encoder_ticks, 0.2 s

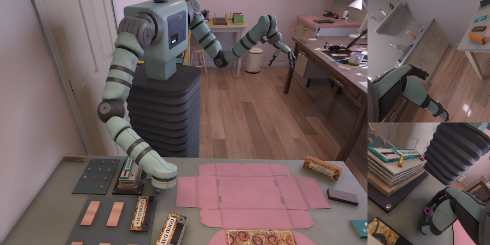R joints -4 47 -4 68 117 -122 -82, 185 -476 818, -19 -7 -98, -35 94 0, 14, tips 14 20 90, 14 58 92, 5 36 62. L joints 37 3 3 104 45 -128 53, 526 184 1116, 0 0 -100, -100 0 0, 81, tips 13 10 103, 18 -89 104, 3 -90 105. Torso joints 401. Base. Camera 525 -971 1519, -34 75 -57, 92 40 -3
2003,2582,1998,2819,3379,657,1110,14,14,20,90,14,58,92,5,36,62,2467,2077,2085,3235,2561,588,2648,81,13,10,103,18,-89,104,3,-90,105,401,0,0,2048

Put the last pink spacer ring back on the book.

2002,2581,1999,2817,3377,658,1107,14,14,22,90,14,56,92,5,37,62,2467,2077,2084,3236,2561,588,2648,81,13,10,103,18,-89,104,3,-90,105,401,0,0,2048
